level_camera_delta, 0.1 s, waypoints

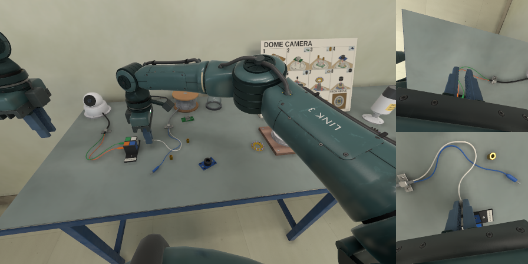R -165 364 399, 0 100 -1, 13 -1 -99, 6. L -403 271 331, 0 100 -1, -13 1 99, 14. Base. Head -14 40. Camera 400, 0 64 77, 100 0 0

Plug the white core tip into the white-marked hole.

R494502499501499500494 L501500501500500499500 B500500499 E501499
